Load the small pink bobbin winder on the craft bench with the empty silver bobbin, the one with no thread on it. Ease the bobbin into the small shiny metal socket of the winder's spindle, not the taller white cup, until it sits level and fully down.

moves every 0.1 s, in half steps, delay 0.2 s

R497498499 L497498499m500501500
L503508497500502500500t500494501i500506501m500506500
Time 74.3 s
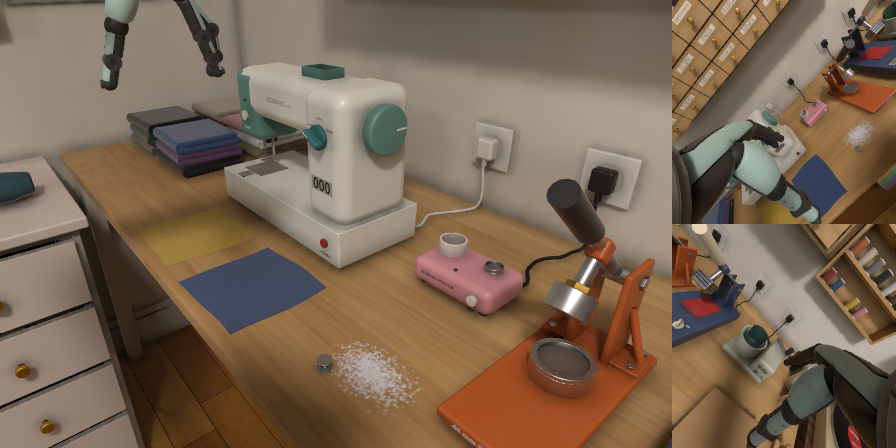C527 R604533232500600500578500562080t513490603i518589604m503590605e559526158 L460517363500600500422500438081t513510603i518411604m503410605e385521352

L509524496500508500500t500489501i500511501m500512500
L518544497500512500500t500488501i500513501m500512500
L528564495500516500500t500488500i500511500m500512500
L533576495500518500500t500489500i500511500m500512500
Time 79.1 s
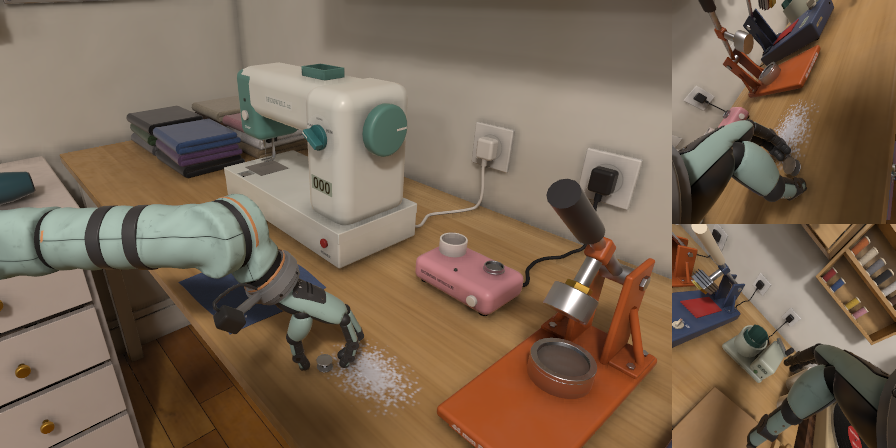C527 R604533232500600500578500562080t513490603i518589604m503590605e559525158 L494601359500600500401500484035t513484604i518437605m504437605e397561359

L499494498t500498500i500502500m500502500
L499492498t500493500i500507500m500507500
Lt500491500i500509500m500509500
Lt500496500i500502500m500501500
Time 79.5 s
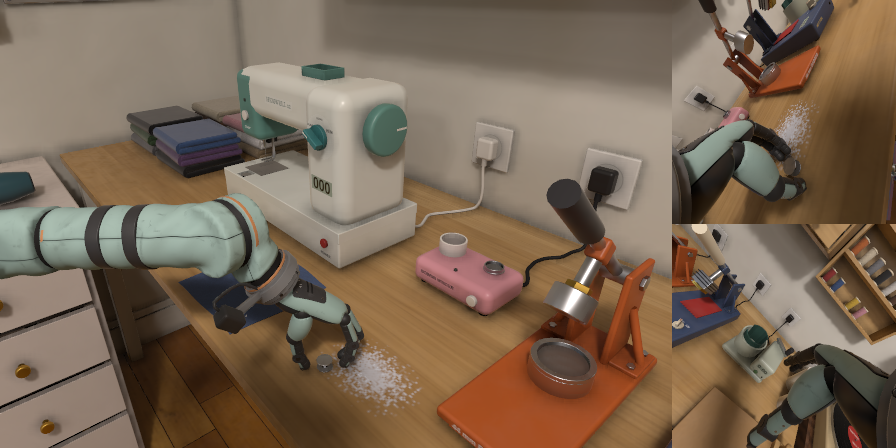C527 R604533232500600500578500562080t513490603i518589604m503590605e559525158 L494601359500600500401500484027t513481604i518441605m504441605e397560359

Lt500501500i500501500m500501500
Lt500497500i500504500m500504500
Lm500505500
Lm500504500
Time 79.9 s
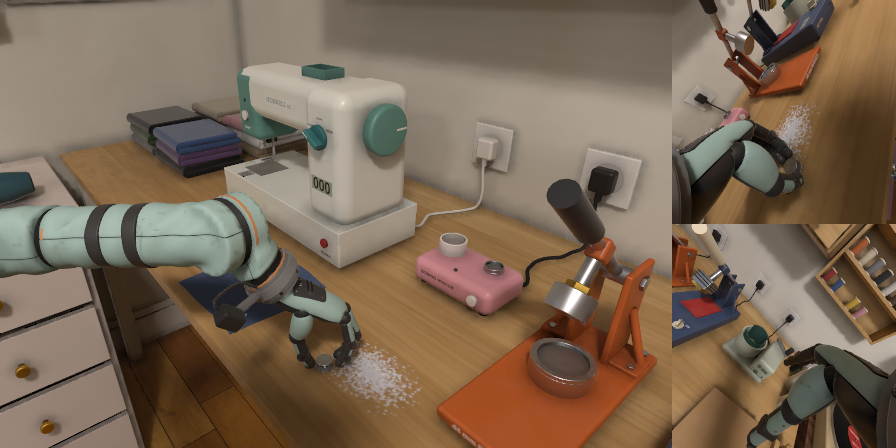C527 R604533232500600500578500562080t513490603i518589604m503590605e559525158 L494600359500600500401500484021t513478604i518444605m504444605e397560359

Lt500499500i500501500m500500499
L500492500t500496499i500503499m500501499
L501478502t501492498i500506498m500502499
L506460504t501490497i500507498
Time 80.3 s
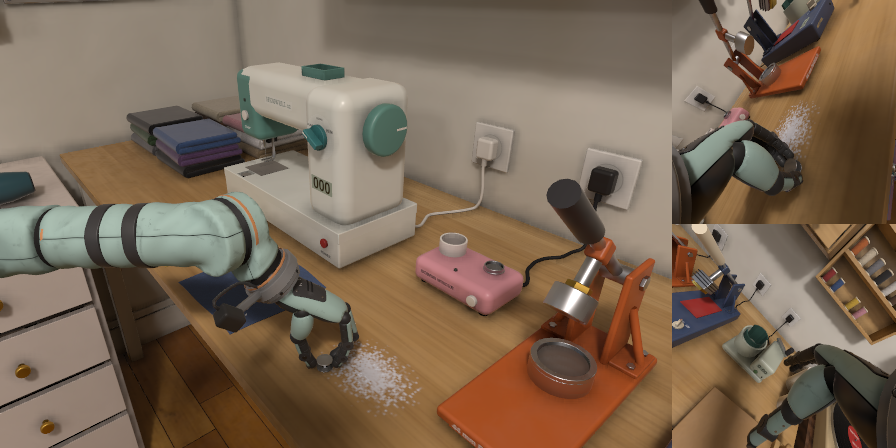C527 R604533232500600500578500562080t513490603i518589604m503590605e559525158 L494600359500600500401500484016t513476604i518447605m504447605e397560359

L523444512t501490497m500503499
L541434524i499507498
L558434534
L570440542
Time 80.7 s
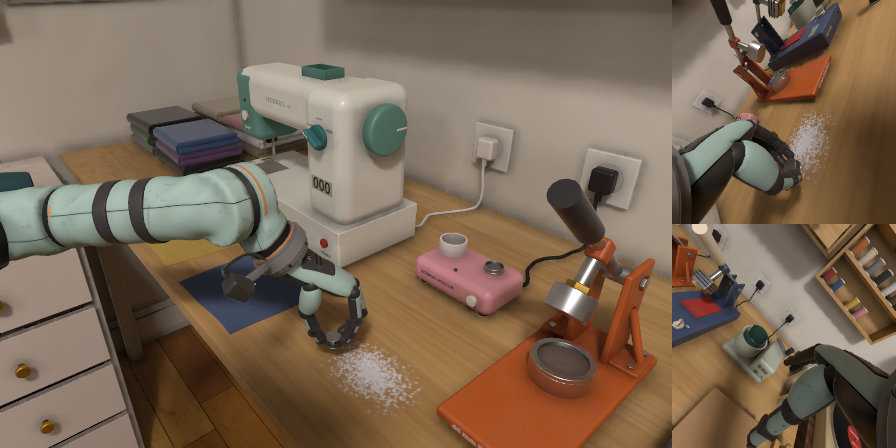C527 R604533232500600500578500562080t513490603i518589604m503590605e559525158 L501587363500600499401500484014t513474604i518447605m503448604e403556362

L576448546
L579454547502500499500
L583462547
L585468551
